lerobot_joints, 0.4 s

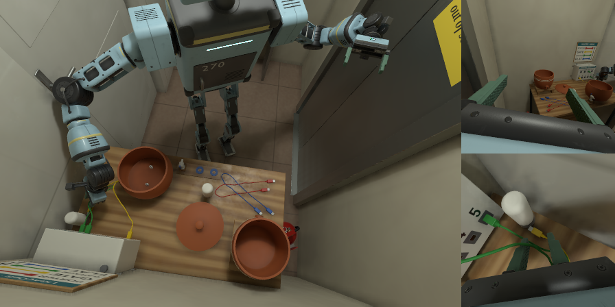R joints 27 74 -35 85 -144 68 98, 383 -693 84, 13 -58 -81, -98 -21 0, 34. L joints -1 48 60 121 122 -70 135, 342 434 484, 72 -69 -7, -69 -70 -19, 110. Torso joints 491. Base. Camera 725 -266 1103, -32 19 -93, 34 94 7
{"right_j1.pos": 26.8, "right_j2.pos": 74.4, "right_j3.pos": -35.2, "right_j4.pos": 85.5, "right_j5.pos": -143.8, "right_j6.pos": 67.9, "right_j7.pos": 97.8, "right_grip.pos": 31, "left_j1.pos": -1.4, "left_j2.pos": 48.4, "left_j3.pos": 60.2, "left_j4.pos": 121.3, "left_j5.pos": 121.6, "left_j6.pos": -70.0, "left_j7.pos": 135.1, "left_grip.pos": 100, "t1.pos": 491.0, "forward.pos": 0.0, "left.pos": 0.0, "turn_left.pos": 0.0}

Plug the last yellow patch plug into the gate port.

{"right_j1.pos": 22.8, "right_j2.pos": 82.0, "right_j3.pos": -34.7, "right_j4.pos": 94.3, "right_j5.pos": -140.8, "right_j6.pos": 65.8, "right_j7.pos": 99.4, "right_grip.pos": 25, "left_j1.pos": -1.4, "left_j2.pos": 48.4, "left_j3.pos": 60.2, "left_j4.pos": 121.4, "left_j5.pos": 121.6, "left_j6.pos": -69.9, "left_j7.pos": 135.1, "left_grip.pos": 100, "t1.pos": 490.9, "forward.pos": 0.0, "left.pos": 0.0, "turn_left.pos": 0.0}
